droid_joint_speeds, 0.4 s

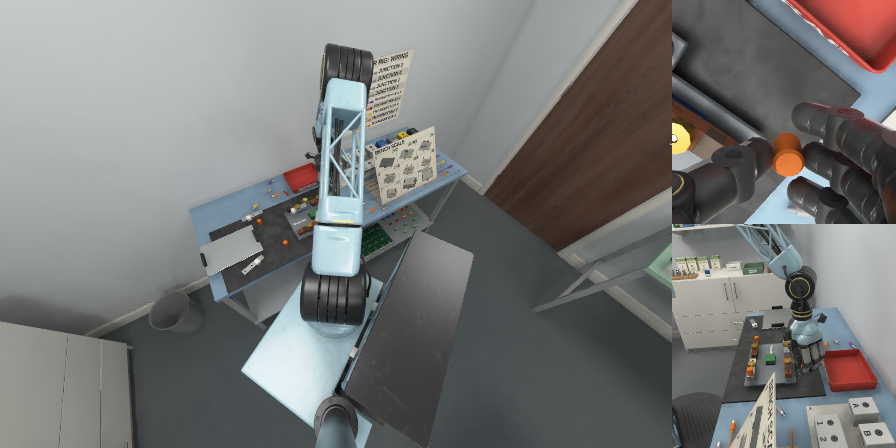R joints 65 54 13 92 -17 36 42, 464 -601 106, 0 0 -100, 9 -100 0, 18, tips 0 -19 175, 30 13 177, 0 22 178, -30 14 177. Torso joints 627. Base. Camera -24 140 968, 28 -50 -82, -87 -49 0

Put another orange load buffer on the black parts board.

[-0.13, 0.28, -0.17, -0.27, 0.17, -0.04, 0.52, 0.98, 0.000, 0.000, 0.000, 0.000, 0.000, 0.000, 0.000, 0.000, 0.000, 0.000, 0.000, 0.000, 0.001, 0.000, 0.000, 0.000]
